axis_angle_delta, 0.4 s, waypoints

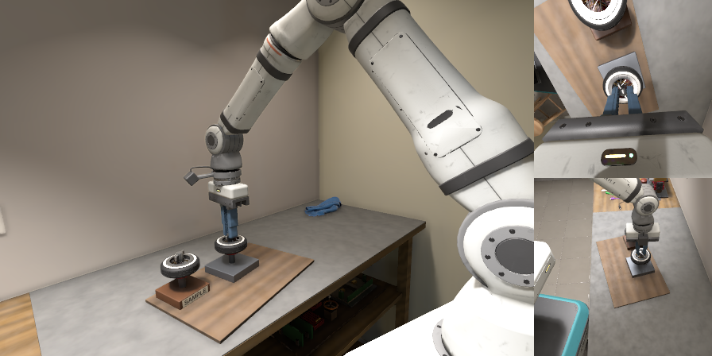R 551 194 107, 0 0 -100, 98 20 0, 14. Camera -98 412 362, 88 -44 -18, -45 -89 -4

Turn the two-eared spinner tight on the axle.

position: 0.0 0.0 0.0; rotation: -0.05 0.03 -1.00 2.5; gripper: 0.4
